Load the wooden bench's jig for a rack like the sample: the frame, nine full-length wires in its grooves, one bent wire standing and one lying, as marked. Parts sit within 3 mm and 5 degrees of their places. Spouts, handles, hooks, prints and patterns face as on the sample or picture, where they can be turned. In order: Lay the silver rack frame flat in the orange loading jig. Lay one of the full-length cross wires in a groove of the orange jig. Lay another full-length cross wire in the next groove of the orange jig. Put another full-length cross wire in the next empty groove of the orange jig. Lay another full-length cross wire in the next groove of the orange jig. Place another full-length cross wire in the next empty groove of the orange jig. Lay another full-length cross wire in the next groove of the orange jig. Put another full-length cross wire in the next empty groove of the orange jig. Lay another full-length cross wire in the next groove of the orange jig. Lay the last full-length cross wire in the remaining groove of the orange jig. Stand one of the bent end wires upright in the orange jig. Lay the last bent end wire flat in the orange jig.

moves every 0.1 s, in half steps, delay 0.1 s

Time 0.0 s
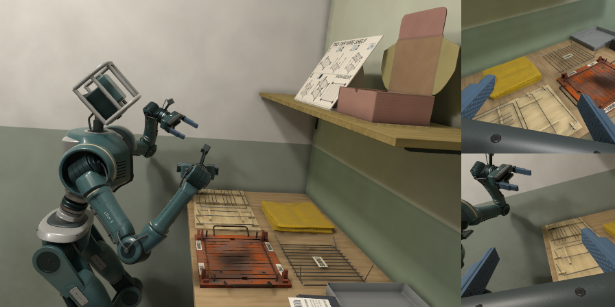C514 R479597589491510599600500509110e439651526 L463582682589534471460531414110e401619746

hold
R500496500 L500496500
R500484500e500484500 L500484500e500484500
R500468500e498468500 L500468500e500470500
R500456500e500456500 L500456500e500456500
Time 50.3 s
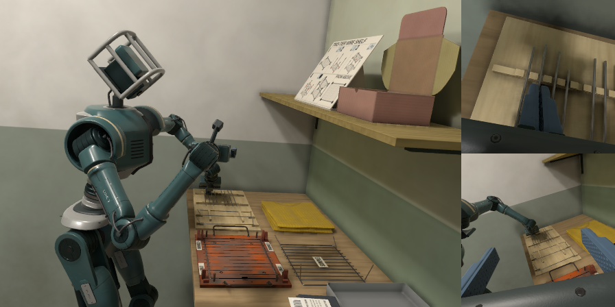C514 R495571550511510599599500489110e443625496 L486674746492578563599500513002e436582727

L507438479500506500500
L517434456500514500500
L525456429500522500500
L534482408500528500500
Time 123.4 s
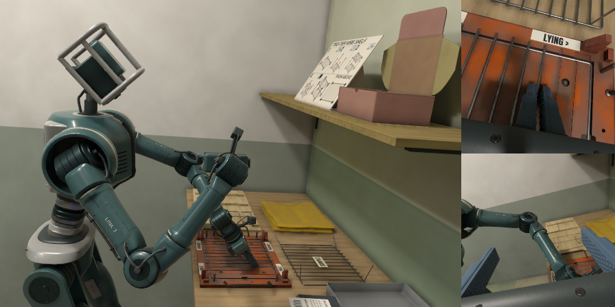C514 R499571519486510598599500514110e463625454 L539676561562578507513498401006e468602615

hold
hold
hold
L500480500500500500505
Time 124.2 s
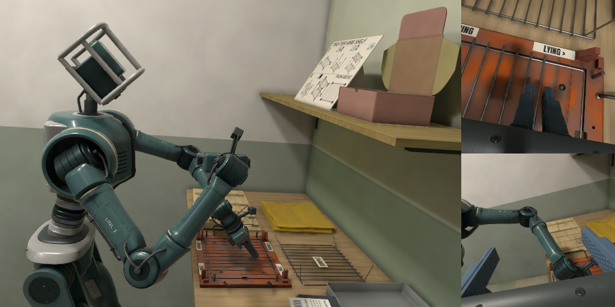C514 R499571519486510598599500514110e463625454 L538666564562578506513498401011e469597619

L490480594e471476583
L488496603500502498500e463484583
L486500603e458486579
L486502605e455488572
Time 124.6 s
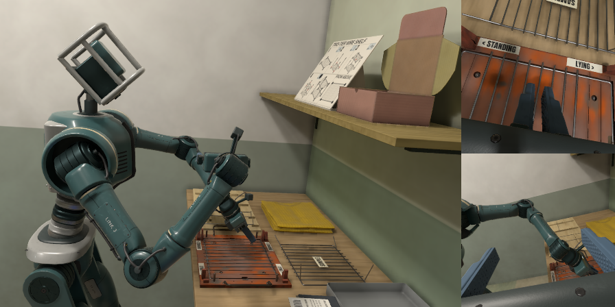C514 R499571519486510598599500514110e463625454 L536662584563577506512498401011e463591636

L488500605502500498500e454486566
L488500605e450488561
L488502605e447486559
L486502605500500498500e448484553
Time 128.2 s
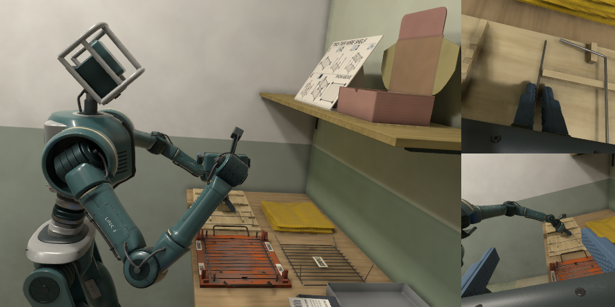C514 R499571519486510598599500514110e463625454 L522676694564576507511500401006e427595667

hold
hold
hold
L499482504
L499460504
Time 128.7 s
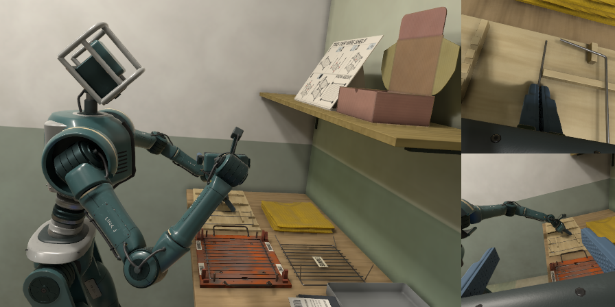C514 R499571520486510598599500514110e463625454 L522676694564577507511500401002e427595667

L501440492
L504434472
L507454442
L509478414500498502500
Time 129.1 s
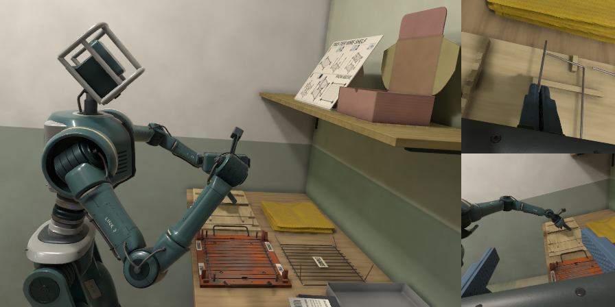C514 R499571519486510598599500514110e463625454 L522663690564576507511500401002e424586670

L511494399
L511500399
L511500399e519496493
L512500397
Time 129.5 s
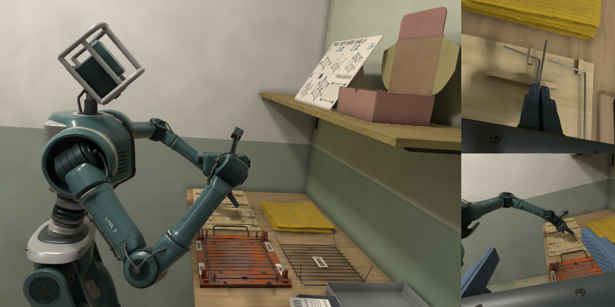C514 R499571519486510598599500514110e463625454 L524662668563577507511500401002e425581670

L513500399
L513502399498498498500
L511500399e535514481
L511500399e542510476
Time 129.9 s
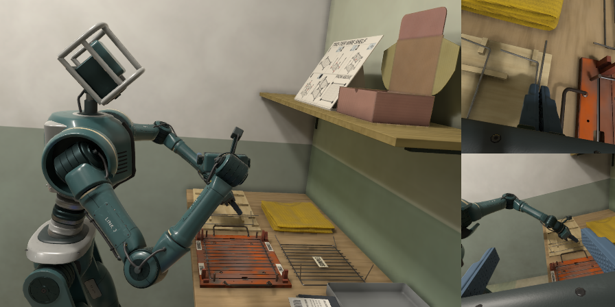C514 R499571519486510598599500514110e463625454 L527662645564577507512499401002e431583667

L512500397e547514471
L511502399e547518467
L513500399e550514463
L511500399
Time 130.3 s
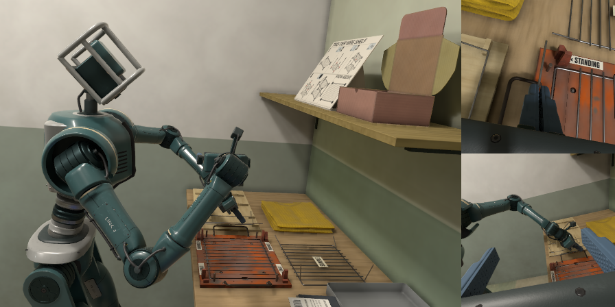C514 R499571519486510598599500514110e463625454 L530662623563577507512499401002e440586661

L512500397
L512500397
L511500399498500500500e551514441
L511502399e550510437
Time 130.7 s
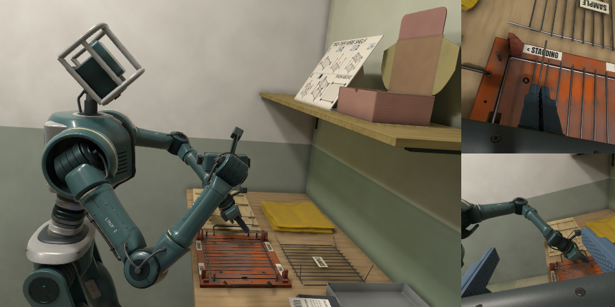C514 R499571519486510598599500514110e463625454 L532662600563577507512498401002e452590651

L511500399e549512431
L512500397e543514428
L511500399e540514421
L511500401
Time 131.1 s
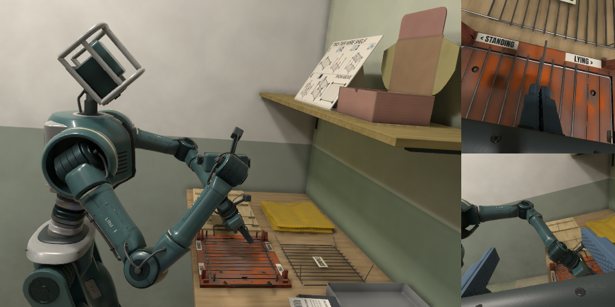C514 R499571519486510598599500514110e463625454 L535662577563577506512498401002e463593636

L510502406
L508504418
L507508440498500500500
L504514462
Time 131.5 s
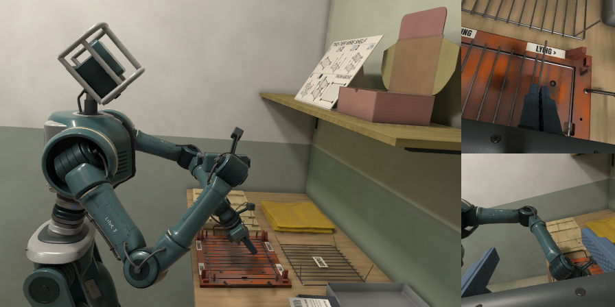C514 R499571519486510598599500514110e463625454 L537663557563578506512498401002e469596619

L501512482
hold
hold
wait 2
L502512500502498500500
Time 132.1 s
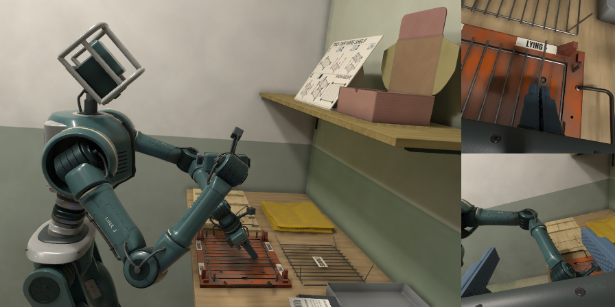C514 R499571519486510598599500514110e463625454 L537665554563578506512497401002e469598614

L502528502
L500538502
L498540500
L498532500
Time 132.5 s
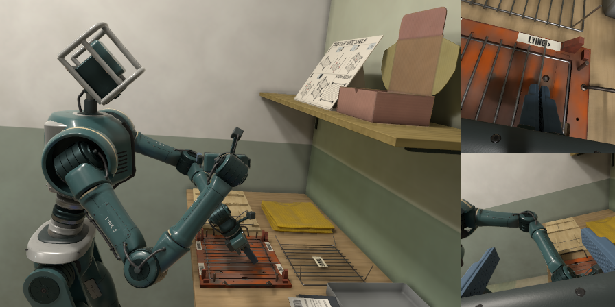C514 R499571519486510598599500514110e463625454 L537670554563578507513498401002e469601612

L498524500e499506492
L500512500
L502504500500500500510
L502502500500500500506
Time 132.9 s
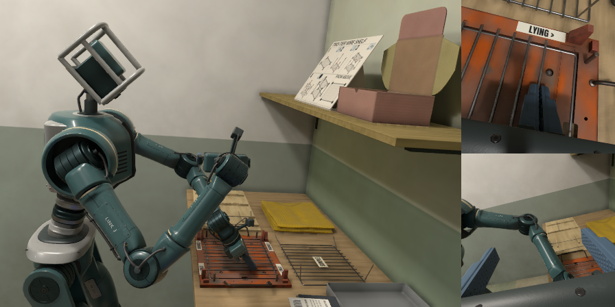C514 R499571519486510598599500514110e463625454 L537676554563578507513498401002e468603610

hold
hold
hold
hold
L500480500500500500506
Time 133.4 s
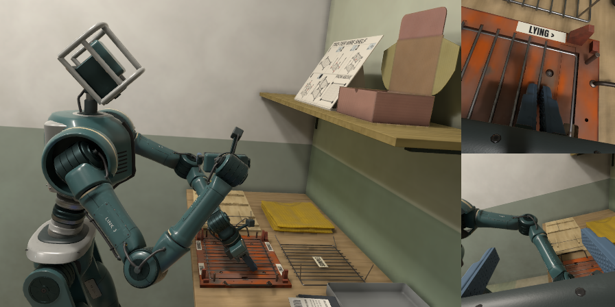C514 R499571519486510598599500514110e463625454 L537676554563578507513498401006e468603610

L499458504
L497440518
L497436536
L494454564
